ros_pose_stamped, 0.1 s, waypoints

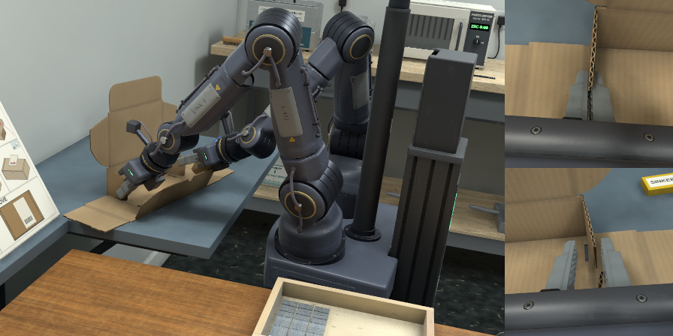R 429 32 56, 88 -17 -44, -19 -98 0, 24. L 483 240 27, 64 -13 -76, -20 -98 0, 2. Base. Camera -247 1470 617, 31 -89 -34, -93 -36 9
right_pose: {position: {x: 0.4294, y: 0.0321, z: 0.0557}, orientation: {x: 0.845, y: -0.079, z: 0.526, w: 0.050}}
right_gripper: {position: 0.0243}
left_pose: {position: {x: 0.4831, y: 0.2399, z: 0.0268}, orientation: {x: 0.933, y: -0.097, z: 0.346, w: 0.033}}
left_gripper: {position: 0.0020}
base: {forward: 0.0000, left: 0.0000, turn_left: 0.000}

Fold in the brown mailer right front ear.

right_pose: {position: {x: 0.4429, y: 0.0322, z: 0.0316}, orientation: {x: 0.909, y: -0.085, z: 0.406, w: 0.035}}
right_gripper: {position: 0.0133}
left_pose: {position: {x: 0.4841, y: 0.2409, z: 0.0256}, orientation: {x: 0.936, y: -0.096, z: 0.338, w: 0.032}}
left_gripper: {position: 0.0000}
base: {forward: 0.0008, left: 0.0005, turn_left: 0.000}
